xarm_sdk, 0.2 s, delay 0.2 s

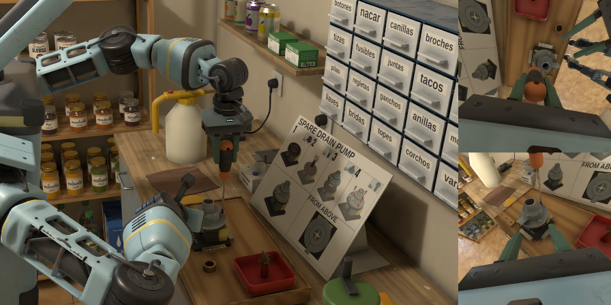R 420 -78 152, 54 65 -53, 77 -64 1, 56. L 520 -6 267, -1 0 -100, -100 5 1, 32. Base. Camera 79 -1225 877, 32 85 -42, 94 -33 3
right.set_servo_cartesian([419.8, -78.0, 151.5, 178.8, -57.9, 51.5])
right.set_gripper_position(431)
left.set_servo_cartesian([520.5, -5.6, 267.0, 179.5, 0.0, -92.7])
left.set_gripper_position(248)
base.move(0.0, 0.0, 0.0)

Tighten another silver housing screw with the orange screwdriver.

right.set_servo_cartesian([420.0, -78.2, 151.7, 178.9, -57.9, 51.5])
left.set_servo_cartesian([520.4, -5.7, 262.0, 179.6, 0.3, -92.5])
left.set_gripper_position(0)
base.move(0.0, 0.1, 0.0)
